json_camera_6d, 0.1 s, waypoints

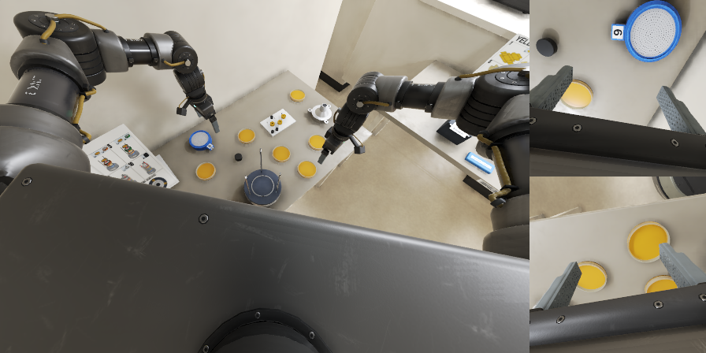R 263 -98 719, 0 40 92, -70 65 -28, 102. L -244 -235 760, 0 40 92, -70 -66 29, 110. Base. Camera 753, 0 -40 -92
{"right": {"position": [0.263, -0.098, 0.719], "rotation": [0.712, 0.642, -0.284, -0.702, 0.654, -0.281], "gripper": 0.102}, "left": {"position": [-0.244, -0.235, 0.760], "rotation": [-0.718, 0.636, -0.283, -0.696, -0.658, 0.287], "gripper": 0.110}, "base": [0.000, 0.000, 0.000]}

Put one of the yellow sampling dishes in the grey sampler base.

{"right": {"position": [0.206, -0.067, 0.756], "rotation": [0.962, 0.248, -0.113, -0.272, 0.882, -0.384], "gripper": 0.102}, "left": {"position": [-0.310, -0.211, 0.816], "rotation": [-0.893, 0.412, -0.182, -0.451, -0.820, 0.354], "gripper": 0.110}, "base": [0.000, 0.000, 0.000]}
